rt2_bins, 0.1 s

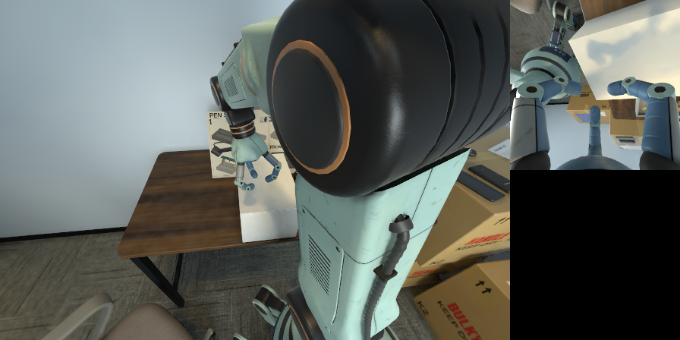R 226 -189 995, -30 1 -95, -11 -99 2, 41, tips 0 -29 133, 24 14 132, -25 14 133. Base. Head -58 42. Camera 32 139 1384, 40 -63 -67, -85 -53 0

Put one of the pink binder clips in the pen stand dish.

0 137 146 122 130 128 131 181 128 128 128 128 128 128 128 128 128 128 128 128 128 128
